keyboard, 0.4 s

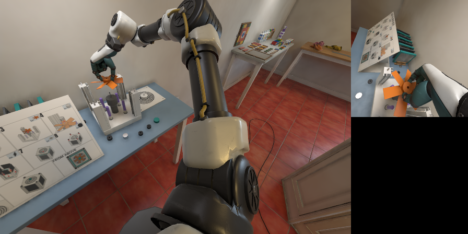R -277 322 543, 0 100 0, -99 0 -16, 16, tips 16 25 124, 16 68 125, 6 45 63, -10 43 56, -22 42 51. Base. Head -64 42. Camera 610, 6 70 71, 100 -9 0

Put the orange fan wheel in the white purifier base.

> a22 f42 w34 e11 x15
